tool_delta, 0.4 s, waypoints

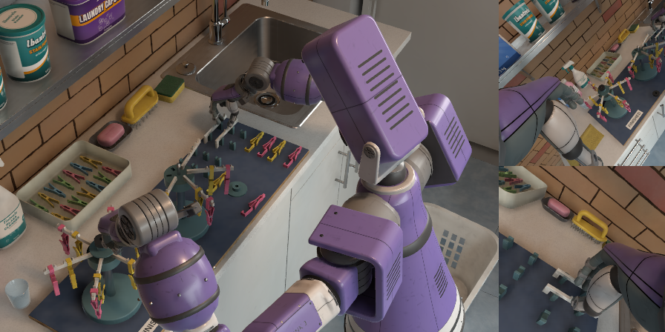R -59 1396 1690, 0 100 0, -86 0 51, 18, tips 15 30 124, 24 63 125, 7 63 125, -10 40 66. L -197 1028 874, 0 100 0, 62 0 -78, 90, tips 15 6 124, 23 -99 125, 6 -99 125, -10 -40 66. Base. Camera 1477, 1 68 73, 100 -1 0

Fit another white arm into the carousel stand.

R500501535500500500501t500500500i500500500m500500500r500500500 L500500500500500500501t500500500i500500500m500500501r500500500 B500500500
